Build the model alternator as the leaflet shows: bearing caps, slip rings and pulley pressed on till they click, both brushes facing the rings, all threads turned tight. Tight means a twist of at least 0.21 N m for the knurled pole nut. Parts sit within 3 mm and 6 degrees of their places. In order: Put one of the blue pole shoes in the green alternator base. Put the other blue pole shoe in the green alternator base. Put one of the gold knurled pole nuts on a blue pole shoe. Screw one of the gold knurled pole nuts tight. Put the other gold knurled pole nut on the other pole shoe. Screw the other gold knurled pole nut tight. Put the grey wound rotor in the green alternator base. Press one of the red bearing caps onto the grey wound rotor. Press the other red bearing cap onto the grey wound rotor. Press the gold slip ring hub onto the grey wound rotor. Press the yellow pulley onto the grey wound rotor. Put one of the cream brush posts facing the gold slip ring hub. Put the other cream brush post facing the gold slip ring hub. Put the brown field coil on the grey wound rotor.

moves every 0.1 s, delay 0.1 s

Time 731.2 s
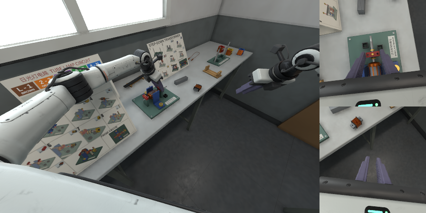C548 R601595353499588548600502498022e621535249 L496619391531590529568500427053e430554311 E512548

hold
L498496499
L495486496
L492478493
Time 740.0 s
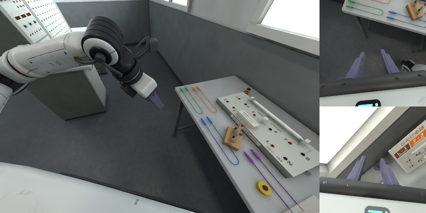C549 R703551266561577519461549422046e630536197 L492581321531590529568500427049e398539303 E512548

B550504576
R500499499 B548503572
B545503567
R500500499 B541502562
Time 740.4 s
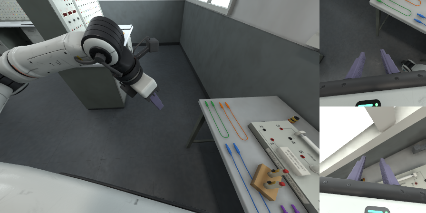C549 R703551266561577519461549422046e629536191 L492581321531590529568500427049e400539303 E512548

L500500499 B537502556
B532501549
B527501541
R500499498 B522501533
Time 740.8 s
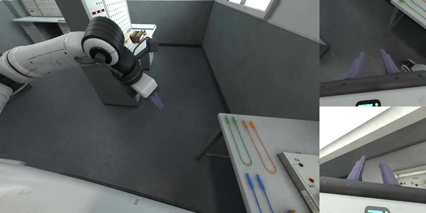C549 R703551266561577519461549422046e630536193 L492582321531590529568500427049e399539303 E512548

B516501525
R500499498 B511500517
R501500497 L501499499500500500500
hold
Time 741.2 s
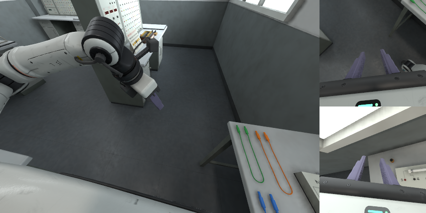C549 R703550265561577519461549422046e630536196 L492582321531590529568500427049e398539303 E512548

hold
L500500500
hold
hold
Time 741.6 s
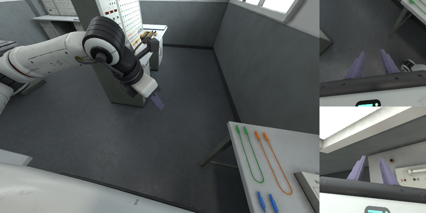C548 R703550265561577519461550422046e630537196 L492581321531591529568500427049e398539303 E512548

hold
E499500
E486499
E459497
E425494
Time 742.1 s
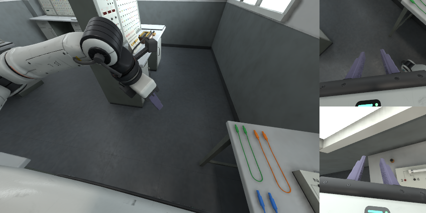C548 R703551268561577520462550422046e631537198 L491582321531591529569500428049e397539302 E512548

E396492
E381490
E384491
E405492
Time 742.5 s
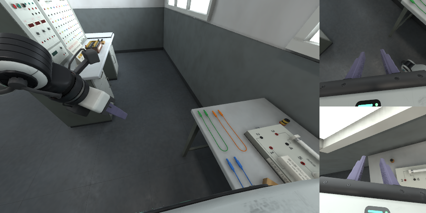C546 R665551353546577544500550413046e630537259 L451582309515591540594500465049e375540251 E486546

E439495
hold
hold
hold
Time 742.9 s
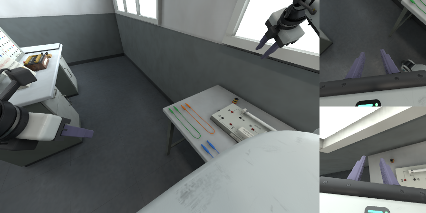C545 R625552393533577555523550416046e617538293 L431583294504591542600500491049e373540218 E470545

hold
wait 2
R500512500498501496500
R500526500495501492500
R499540500491502488500
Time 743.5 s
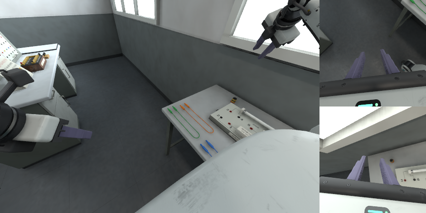C545 R624554394534577554524548416046e616538294 L430583294504590542600500492049e373540217 E470545

R498549500489503485500
R498555500488503482500
R498556500488503482500
R498556500489503484500
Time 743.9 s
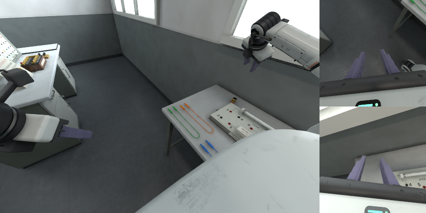C545 R623574394553575541529529409046e614539298 L430583294504591542600500492049e373540217 E470545

R498557500490503486500
R498557500492502488500
R499557499493502490500e478512521
R500555499495501493500
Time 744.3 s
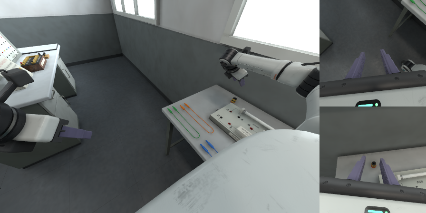C545 R623599394570566527529508405046e605543308 L430583294504591542600500492049e373540217 E470545

R499552500497500496500
R500543499
R499531500500500500500
R499516500500500500500
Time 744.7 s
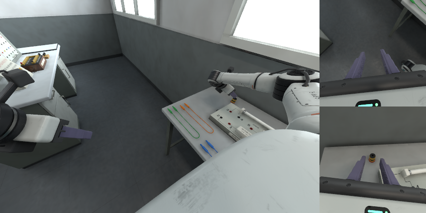C545 R623621394576562523529500404046e597550314 L430583294504591542600500492049e373540217 E470545

hold
hold
hold
R500500500
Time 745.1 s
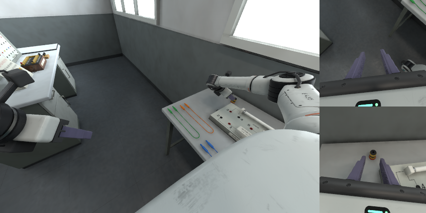C545 R623626394576561523528500404046e595552315 L430583294504591542600500492049e373540217 E470545

R501501500
R507506502
R514512504
R518517505
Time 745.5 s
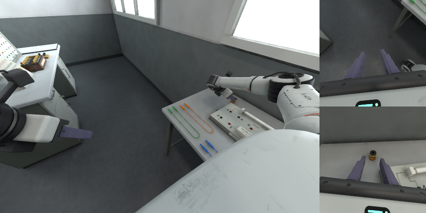C545 R625627394576561523528500404046e595552315 L430583294504590542600500492049e373540217 E470545

R520517506
R520517506
R519516506
R515513505
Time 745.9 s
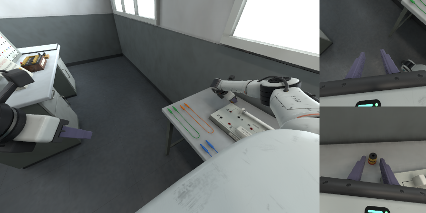C545 R632634397576561522528500404046e592556317 L430583294504590542600500492049e373540217 E470545

R512510504
R506505502
hold
R500500500
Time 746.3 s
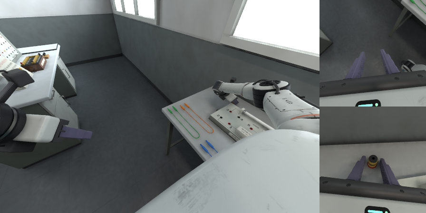C545 R638638398576562523528500404046e589560318 L430583294504591542600500492049e373540217 E470545

hold
R500500500500500500460
R500500500500500500460
R500500500500500500460
hold
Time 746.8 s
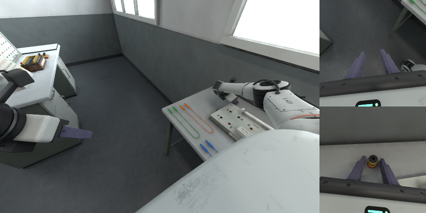C545 R638638398576561523529500404044e589560318 L430583294504591542600500492049e373540217 E470545

R500500500500500500467
hold
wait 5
R500487500
R500472501
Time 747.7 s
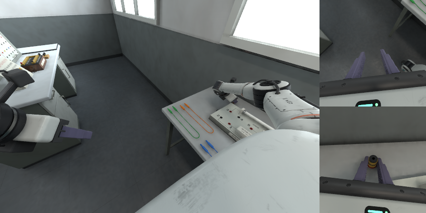C545 R638638398576561523529500404027e589560317 L430583294504591542600500492049e373540217 E470545

R500456501500499501500
R500446500501499502500
R499441500502499502500
R495441500503498502500
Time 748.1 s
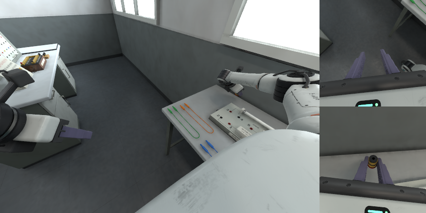C545 R637618398574563525530502405027e598550314 L430583294504591542600500492049e373540217 E470545

R480449497504496504500
R465458494506494506500
R452470491507493508500
R445478489507492509500
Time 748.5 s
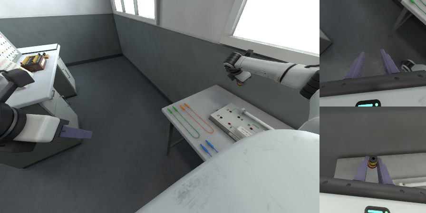C545 R626597397567566535537512408027e608543305 L430583294504591542600500492049e373540217 E470545

R444476490507493509500
R447470490506493509500
R450464491505493509500
R452460491505493509500
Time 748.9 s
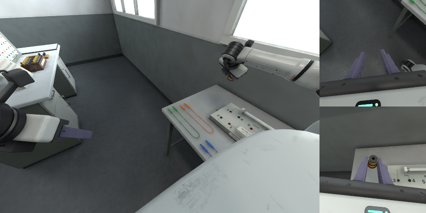C545 R603585392553569549544526414027e613541300 L430583294504591542600500492049e373540217 E470545

R454457492505494509500
R456456492505494509500
R457456492504493509500
R459457493504493508500
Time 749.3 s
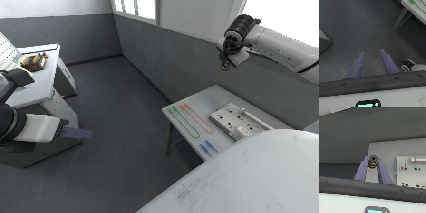C545 R584566388539571559548539421027e612539301 L430583294504591542600500492049e373540217 E470545

R467465495504495507500e492492508
R476475496503496505500e493492506
R488487498e497496503
R496496499
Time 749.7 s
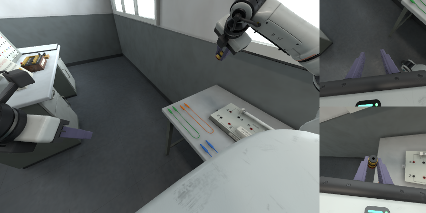C545 R571552386528571565550547427027e609536304 L430583294504591542600500492049e373540217 E470545

hold
hold
B498500500
B493500499
B486500497
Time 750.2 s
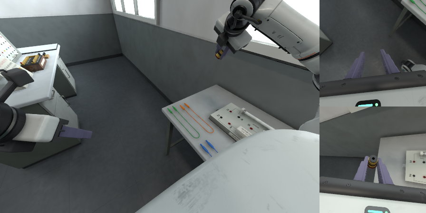C545 R571552386528571565550547427027e609535304 L430583294504591542600500492049e373540217 E470545

R501499499 B478500496
B470500495
B463500494
B457500493
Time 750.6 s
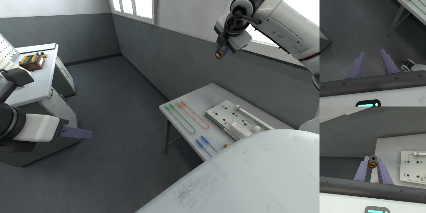C545 R571552386528571565550547427027e609535304 L430583294504591542600499492049e373540217 E470545

B451501492
B446501492
B442500491
B438500490
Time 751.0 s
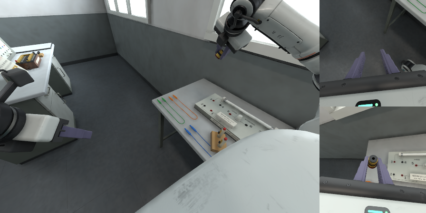C545 R571552386528571565550547427027e609535304 L430583294504591542600500492049e373540217 E470545

B434501489
B431501488
B430501488
B429501489
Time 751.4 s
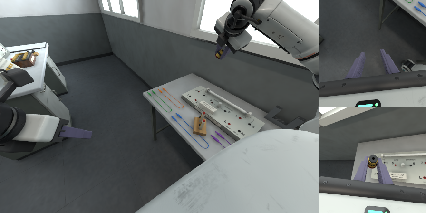C545 R571552386528571565550547427027e611535300 L430583294504591542600500492049e375540214 E470545

B429501489
B429501488
B431500488
B433500489
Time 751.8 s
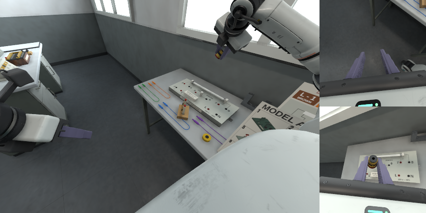C545 R571552386528571565550547427027e609535305 L430583294504591542600500492049e373540217 E470545

B436501490
B440501490
B445500491
B450500492
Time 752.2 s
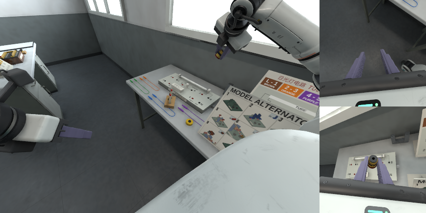C545 R571551386527571565550547427027e608536305 L430583294504590542600500492049e373540218 E470545

B456500493
B462500494
B469500495
B476501496
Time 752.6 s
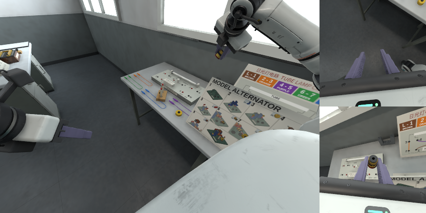C545 R571551386527571565550547427027e610536303 L430583294504590542600500492049e374540216 E470545

B484500497
B491500498
B497500498
B500500493
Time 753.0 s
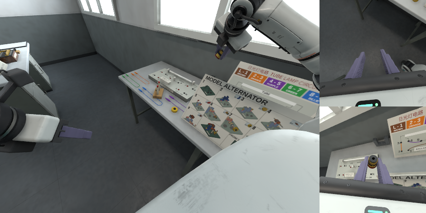C545 R571551386527571565550547427027e609536305 L430583294504590543600500492049e373540218 E470545

B500500484
B499500475
R502500499500500501500 B498500466
L501500500 B498500458
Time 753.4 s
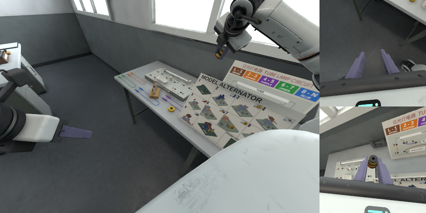C545 R571552386528571565550547427027e609535305 L430583294504591542600500492049e373540217 E470545

R501500500 B498500451
R501500500 B498500444
B498500438
B498500432
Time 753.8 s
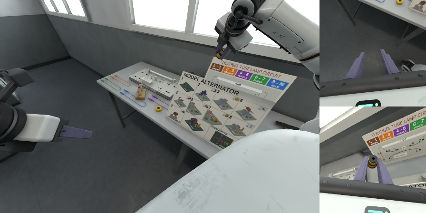C545 R571552386527571565550547427027e609536304 L431583294504591542600500492049e373540218 E470545

L501500501 B498500427
R501500500 B497500424
B497500421
B497501419
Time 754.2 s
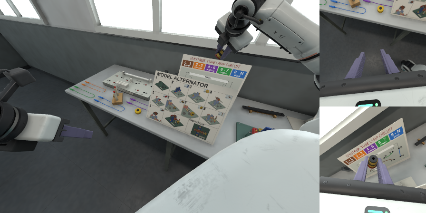C545 R571552386527571565550547427027e609536304 L431583294504591542600500491049e373540218 E470545

B498501419
B498500419
B497500420
B497500422
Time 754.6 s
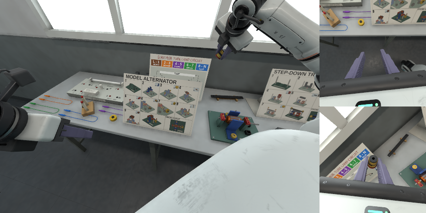C545 R571552386527571565550547427027e609536304 L431583294504591542600500492049e373540218 E470545

L500499499 B498500426
B498500430
B498500435
B498500441
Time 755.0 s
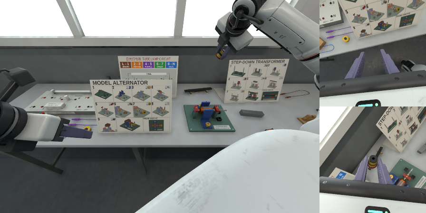C545 R571552386527571565550547427027e609536304 L431583294504591542600500492049e373540218 E470545

B498500447
R499499500 B498500454
L499500499 B499500462
R499500500 B499500471
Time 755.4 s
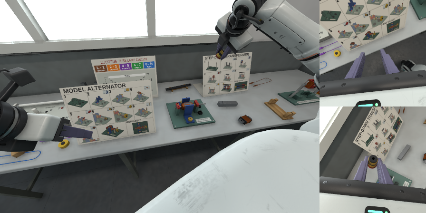C545 R571552386527571565550547427027e609536304 L431583294504591542600500492049e373540218 E470545

R498500500 B499500480
B500500488
R499500500 L499500500
R499500501
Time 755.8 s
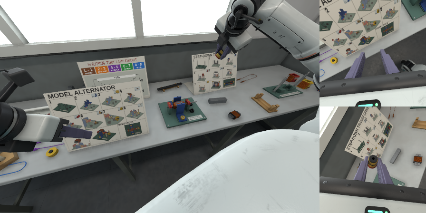C545 R571552386527571565550547427027e609536304 L430583294504591542600500492049e373540218 E470545

hold
hold
hold
R499510500497498506500
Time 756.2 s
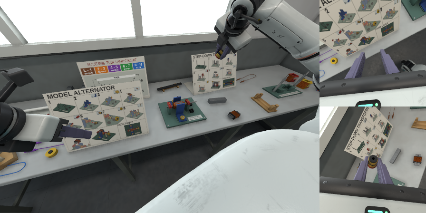C545 R571552386527571565550547427027e609535305 L430583294504591542600500492049e373540217 E470545

R498522499493497512500
R498532498490495519500
R496539498488494524500
R495542497487493527500
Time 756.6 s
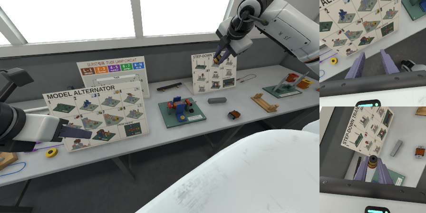C545 R570560386512580558545548425027e612537300 L430583294504591542600500492049e373540217 E470545

R494543496486492528500
R494544496486493528500
R494545496486493528500
R495549496486493527500
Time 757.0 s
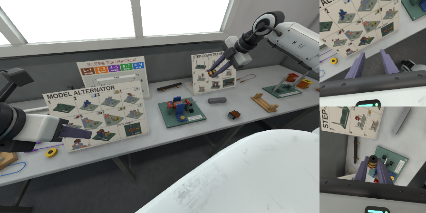C545 R568579384472587540533548419027e618539292 L430583294504590542600500492049e373540217 E470545

R496553496487494526500
R497556498490495520500
R498558499493497513500
R496555498496498507500
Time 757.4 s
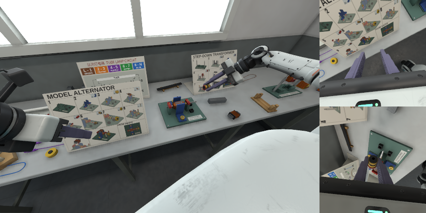C545 R566598383441578521524543413027e616541295 L430583294504590542600500492049e373540217 E470545

R495548498498499504500
R495535498
R495523498
R496512498
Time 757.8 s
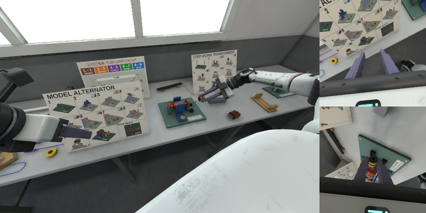C545 R564622382432572515523540411027e610545302 L430583294504591542600500492049e373540217 E470545

hold
hold
hold
hold
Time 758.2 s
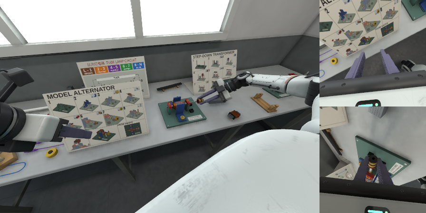C545 R563625382433572515523540411027e610546303 L430583294504591542600500492049e373540217 E470545

hold
R500499501
hold
R499499500
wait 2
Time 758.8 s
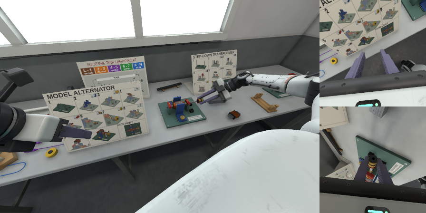C545 R563625382433572515523540411027e610546303 L430583294504591542600500492049e373540217 E470545

hold
R499500500
R498501499
R497501499
R497501499
R497501498
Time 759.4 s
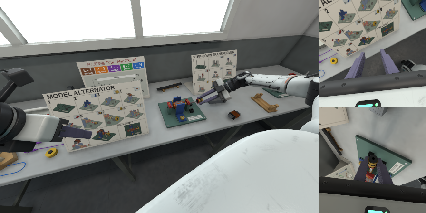C545 R562625382433572516523540411027e610546303 L430583294504591542600500492049e373540217 E470545

R497500498
R496500499
R495500499
R494500499
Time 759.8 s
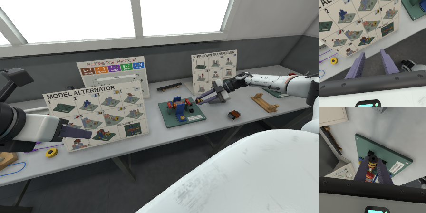C545 R561625381433572515523540411027e610546302 L430583294504591542600500492049e373540217 E470545

R495499499
R495499499
R495500498
R495500498
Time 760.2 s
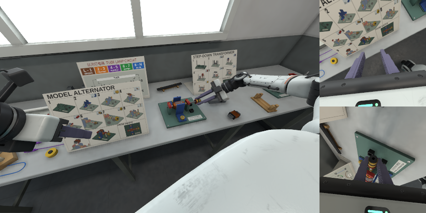C545 R558625381433572515523540411027e610545302 L430583294504591542600500492049e373540217 E470545

R495500499
R495499499
R494499498
R495500498
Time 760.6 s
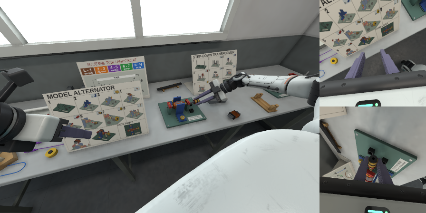C545 R556625380433572515523540411027e611545302 L430583294504591542600500492049e373540217 E470545

R495500499
R494500499
R494500499
R495500498
